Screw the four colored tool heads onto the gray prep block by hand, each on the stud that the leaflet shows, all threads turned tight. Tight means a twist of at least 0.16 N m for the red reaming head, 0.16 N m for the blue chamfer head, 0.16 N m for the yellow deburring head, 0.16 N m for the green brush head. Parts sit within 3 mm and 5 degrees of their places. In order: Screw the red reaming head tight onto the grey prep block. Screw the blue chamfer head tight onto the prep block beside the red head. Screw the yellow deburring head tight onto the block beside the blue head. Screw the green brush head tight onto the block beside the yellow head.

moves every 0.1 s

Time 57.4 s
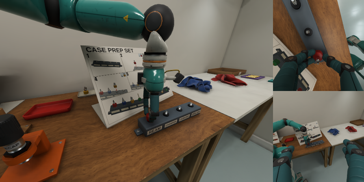C522 R574452220482534592598504518126t500425646i512574647m488574647e602503150 L510545313500600500492500400017t500518645i512484646m488484646e440471333 E541522

L499499501501556500500
L499499501500556500500
L499499501500555500500
L500499501500556500500
L500499501500556500500e501495500
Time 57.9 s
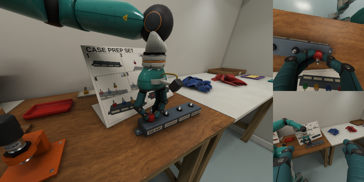C522 R574452220482534592598504518126t500425646i512574647m488574647e602503150 L510546313500600500410500457017t500518645i512484646m488484646e440470333 E541522

L500499501500556500500
L500499501501551500500t500490496i500507498m500506498
L500499500500533500500
hold
L500499500500502500500i500508497
